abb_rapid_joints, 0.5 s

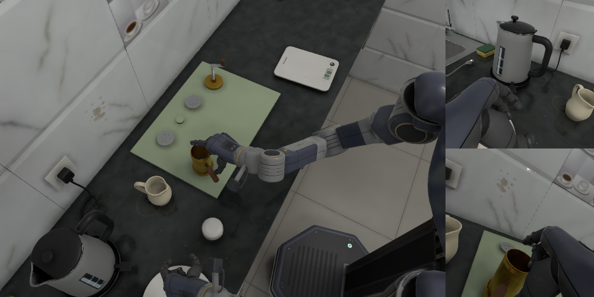R joints 16 31 -56 101 -29 -83 70, 577 -99 1018, 50 -1 -87, 77 -44 45, 68, tips 15 -9 123, 15 106 124, 6 44 74, -10 40 66, -21 39 59. L joints 54 29 -47 111 35 -73 51, 544 209 1050, 33 -63 -71, -89 -46 0, 26, tips 15 -19 124, 15 -75 125, 6 -44 74, -10 -40 66, -22 -39 60. Torso joints 636. Base. Camera 379 317 1881, 16 -46 -87, -96 -27 -3
T_ROB_R: MoveAbsJ [15.7,31.3,-56.2,100.8,-29.1,-82.8,70.0], vmax, fine, tool0;
T_ROB_R: g_MoveTo 68.5;
T_ROB_R: Set_thumb [15.3,-8.6,122.7];
T_ROB_R: Set_index [15.1,106.0,123.5];
T_ROB_R: Set_middle [6.3,43.8,74.0];
T_ROB_R: Set_ring [-9.8,40.2,66.0];
T_ROB_R: Set_little [-21.4,38.7,59.3];
T_ROB_L: MoveAbsJ [54.4,29.2,-46.8,110.5,35.3,-73.2,51.2], vmax, fine, tool0;
T_ROB_L: g_MoveTo 25.8;
T_ROB_L: Set_thumb [15.2,-18.6,124.5];
T_ROB_L: Set_index [15.2,-75.4,125.2];
T_ROB_L: Set_middle [6.2,-43.5,74.5];
T_ROB_L: Set_ring [-10.1,-40.2,66.2];
T_ROB_L: Set_little [-21.6,-39.4,59.7];
Set_torso [635.9];
Set_base [0.0,0.0,0.0];

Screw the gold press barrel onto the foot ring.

T_ROB_R: MoveAbsJ [16.2,31.7,-55.4,103.5,-28.2,-84.7,67.9], vmax, fine, tool0;
T_ROB_R: g_MoveTo 59.5;
T_ROB_R: Set_thumb [17.7,-2.8,125.0];
T_ROB_R: Set_index [15.1,100.0,125.5];
T_ROB_R: Set_middle [6.3,43.9,73.5];
T_ROB_R: Set_ring [-9.9,40.2,66.1];
T_ROB_R: Set_little [-21.1,38.7,59.3];
T_ROB_L: MoveAbsJ [54.4,29.1,-46.8,110.6,35.3,-73.2,51.2], vmax, fine, tool0;
T_ROB_L: g_MoveTo 26.2;
T_ROB_L: Set_thumb [15.4,-18.3,124.5];
T_ROB_L: Set_index [15.2,-75.6,125.2];
T_ROB_L: Set_middle [6.5,-43.5,74.3];
T_ROB_L: Set_ring [-10.1,-39.8,66.2];
T_ROB_L: Set_little [-21.0,-39.3,59.5];
Set_base [0.1,0.0,0.0];
